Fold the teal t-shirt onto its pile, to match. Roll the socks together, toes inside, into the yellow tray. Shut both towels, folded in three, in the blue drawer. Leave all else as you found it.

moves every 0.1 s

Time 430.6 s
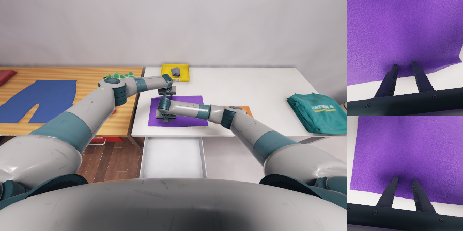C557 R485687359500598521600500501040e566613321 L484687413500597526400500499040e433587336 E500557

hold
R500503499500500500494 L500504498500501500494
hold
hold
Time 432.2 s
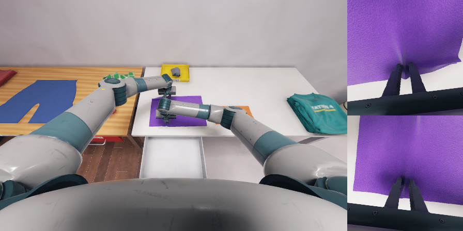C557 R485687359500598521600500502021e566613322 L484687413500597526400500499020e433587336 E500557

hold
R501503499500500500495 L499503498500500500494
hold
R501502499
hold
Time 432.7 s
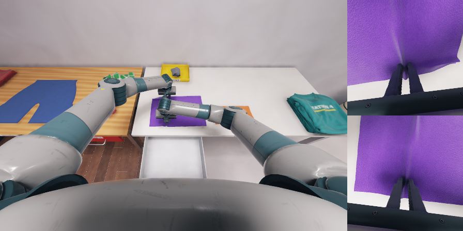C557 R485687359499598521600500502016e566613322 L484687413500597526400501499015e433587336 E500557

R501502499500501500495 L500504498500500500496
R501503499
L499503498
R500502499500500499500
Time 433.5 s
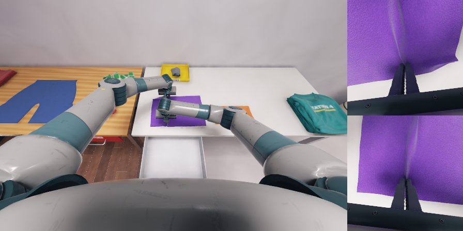C557 R484687359500598521600500501005e566613322 L484687413500596527400500499005e433587336 E500557

R501502499
R501502499500500500490 L499504498499500500490
hold
R501503499
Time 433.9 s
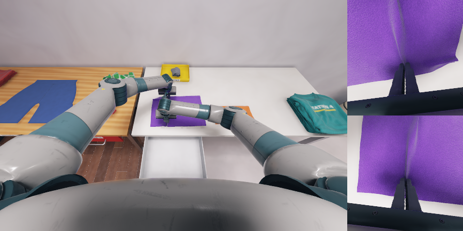C557 R484687359499598521600500501004e566613322 L484687413500597526400500499004e433587336 E500557

L499503498
hold
hold
L499504498
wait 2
R502494499 L500495498
R503484499 L501485498500499500500
R504468499 L503470499
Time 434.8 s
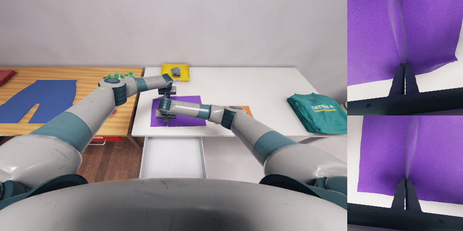C557 R485686359499598521600500501004e567613321 L484686412500597526400500499004e433586336 E500557

R506455498 L505455498
R508448498500500499500 L505446497500499500500
R509445497500499499500e509476515 L506444497500498500500
R510444498499497499500e511473516 L505444497500497500500
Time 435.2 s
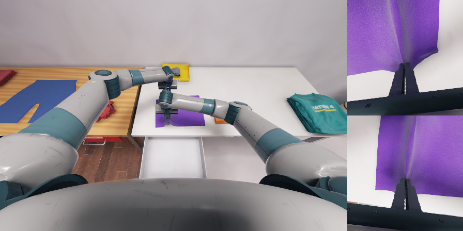C557 R487671358499598521600500502004e570607325 L486671412499596526400500498004e427578339 E500557

R512444499499495499500e513471516 L506444497500495500500
R515443499499494499500e515471515 L505443497499494500500
R516444498500494500500e516472513 L505443497499493500500
R517446498500494500500e517472512 L504445497500493500500
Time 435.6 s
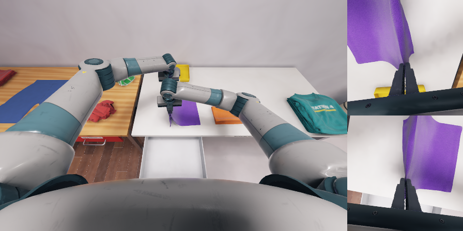C557 R491652358499598521600500507004e575598330 L488653411498597526400500492004e425567341 E500557

R518449498500493500500e520466513 L504448497500493500500
R518453498500491499500e522457515 L502453497500491500500
R519457497499488499500 L500457496499489499500
R520461497499485499500 L496460494499486499500e501476503
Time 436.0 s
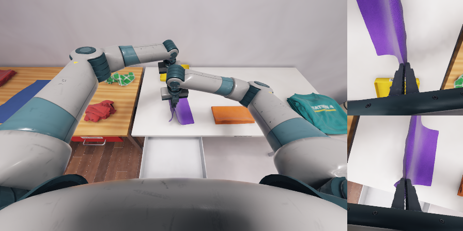C557 R497637358497598521599499517004e582586334 L488637411496597525401500483004e424559342 E500557

R521463496499483500500 L493463491499483500500
R522464496499482500500 L490463487499481500500
R523466495499481500500 L487466484499480500500
R524468496499480499500 L485468481499480500500
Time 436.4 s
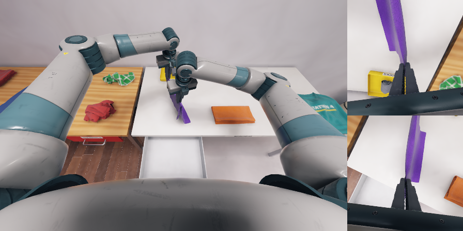C557 R504625357493598519594500535004e591577334 L486625407491597523407500464004e422551342 E500557

R523471496500480499500 L484471479499480500500
R521475496500480499500 L485475476498481499500
R519479495499481500500 L486479475498481499500
R517484495499481500500 L487483474498481500500
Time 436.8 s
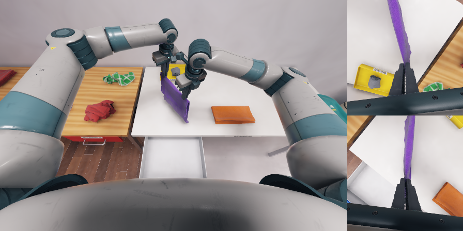C557 R512616356490598517583499555004e599571333 L481616401488597520417501445004e417546342 E500557

R514488494499481500500 L489488473499480500500
R512491494500480499500 L490491472499480500500
R511493494500480499500 L491493471499480499500
R510494494500480499500 L491494470499480499500e491498498
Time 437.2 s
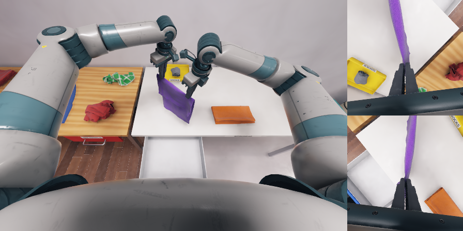C557 R516613355487598513569500572004e605569331 L478613392484597516431501428003e413545341 E500557

R510494494500480499500 L491495468499480499500e491498498
R509495493500481500500 L490495466499480500500e489497497
R509495492500481500500 L491495464499481500500
R508496492500481500500 L491495463499481500500
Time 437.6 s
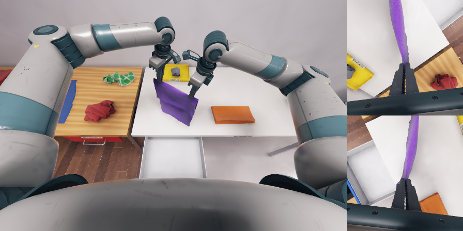C557 R519612353485598510552499585004e609567329 L475612382482598512448501414003e409544340 E500557

R508495492500480499500 L490496461499480499500
R506496491500480499500 L490496459499480499500
R505497491500480499500 L490497457499480499500
R504497490499480500500 L491497456499480499500e486490495
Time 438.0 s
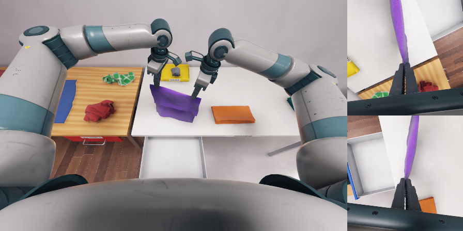C557 R522610351484598507532499595004e612566327 L472610369481598507468501405003e404544338 E500557

R504497490499480500500e505496497 L491498454499480500500e488486496
R503498490500481500500e503496498 L491497453499480500500e487487496
R502498490500481500500 L493498452499481499500e490496496
R500499491500484500500 L494499457499483499500e489499496
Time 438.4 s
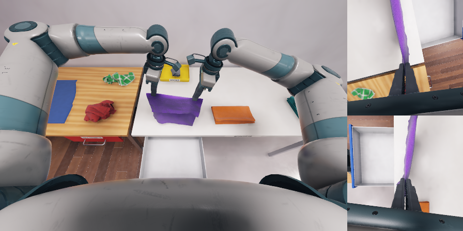C557 R523610348483598502511499599004e614566326 L470611354481598503489501401003e399541337 E500557

R499499493500487499500 L495499466499487500500e494501498
R499499495500492499500 L496499479499492500500
L498499489
R500500498500498500500
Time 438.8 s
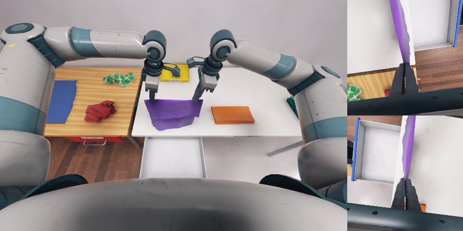C557 R523611346483599500500500600004e614566327 L469611346481598500500500400003e397542336 E500557

hold
L499499498500499500500
hold
hold
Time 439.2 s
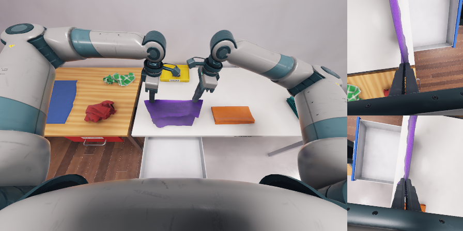C557 R523611346483599500499500600004e614566326 L469611345481598500501500400003e397542336 E500557

L500499499500499500500
B498500500
B489500500
B475499500
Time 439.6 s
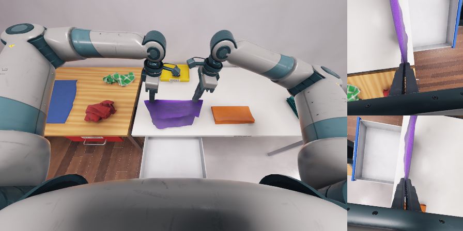C557 R523612346483599500499500600004e614566325 L469612345481598499502500400003e397542335 E500557

B460499500
B449499500
B444499500
B446499500
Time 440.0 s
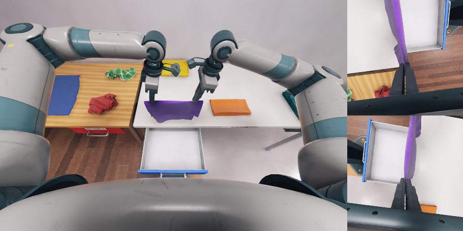C557 R523611345483599501499499600004e614566326 L469611345481598500501500400003e397541336 E500557

B454499500
B466500500
B481500500
hold
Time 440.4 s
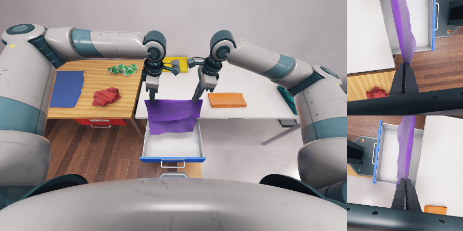C557 R523611348483599501499499600004e614566329 L469611347481598500502500400003e397542338 E500557

hold
hold
hold
hold
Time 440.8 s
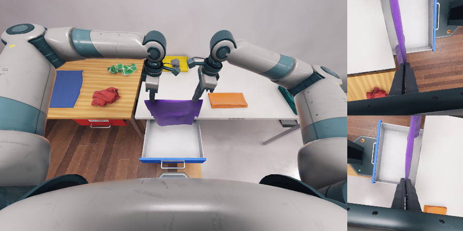C557 R523612346483599500499500600004e614566325 L469612345481598499502500400003e397542335 E500557

L499497495
hold
hold
hold
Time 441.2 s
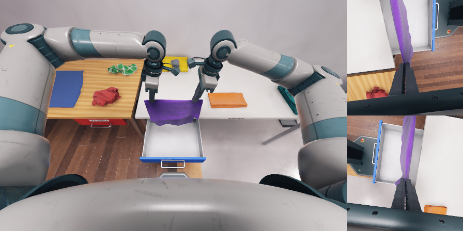C557 R523611347483599500499499600004e614566327 L469611346481598500501500400003e397542336 E500557

hold
hold
hold
hold
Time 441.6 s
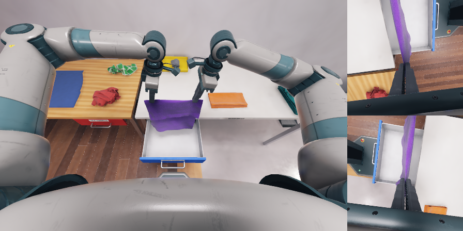C557 R523611346483599500499500600004e614566326 L469611345481598500501500400003e397542336 E500557

hold
hold
hold
hold
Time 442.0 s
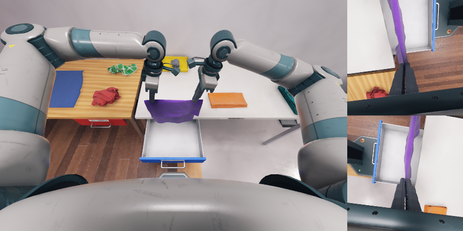C557 R523611346483599500499500600004e614566326 L469611346481598500502500400003e397542336 E500557

hold
hold
hold
hold
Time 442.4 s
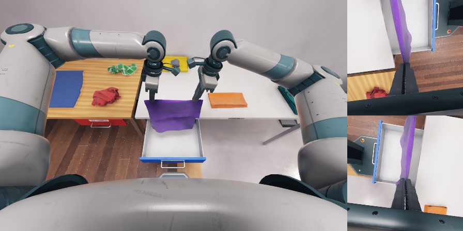C557 R523611346483599500499500600004e614566326 L469611345481598500501500400003e397542336 E500557

hold
hold
hold
hold
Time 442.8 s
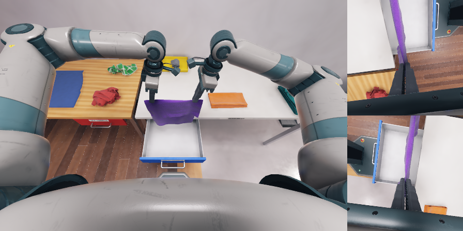C557 R523611346483599500499500600004e614566326 L469611345481598500502500400003e397542336 E500557

hold
hold
hold
hold
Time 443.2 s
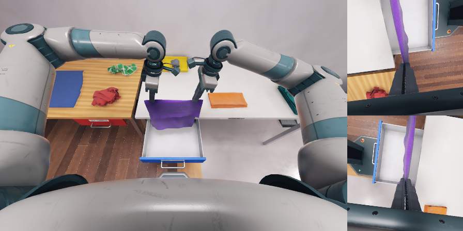C557 R523611346483599500499500600004e614566326 L469611345481598500501500400003e397542336 E500557

hold
hold
hold
hold
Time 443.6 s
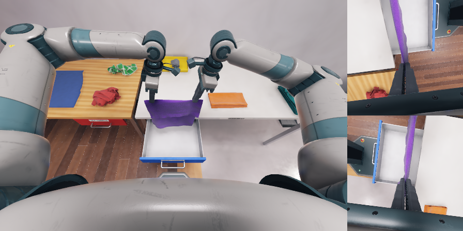C557 R523611346483599500499500600004e614566326 L469611345481598500501500400003e397542336 E500557

hold
hold
hold
hold
